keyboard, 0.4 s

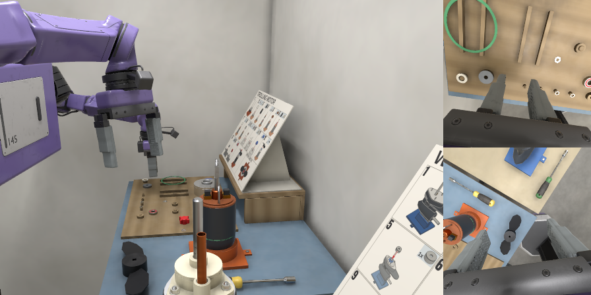R -163 200 686, 13 98 -12, -66 0 -75, 94. L -246 443 1304, 4 100 0, 14 -1 -99, 38. Base. Camera 535, 0 26 97, 100 0 0

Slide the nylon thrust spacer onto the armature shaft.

L> a32 f21 w69 j1
